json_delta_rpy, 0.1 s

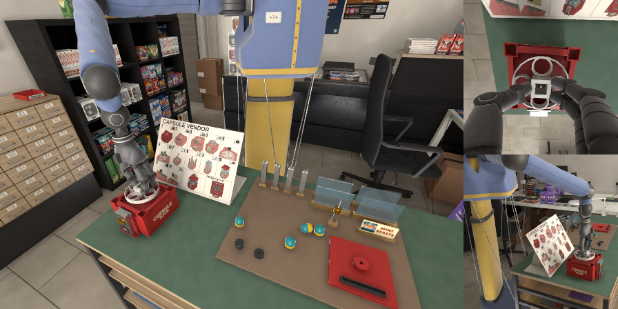R 677 -566 154, 1 2 -100, 44 90 2, 32, tips 0 -27 176, 15 27 178, -15 27 178. Base. Camera 1244 -208 650, -84 -4 -55, -3 100 -2

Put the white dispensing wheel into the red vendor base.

{"arm": {"position": {"x": -0.4, "y": 0.7, "z": -2.7}, "grip": 0.11}}
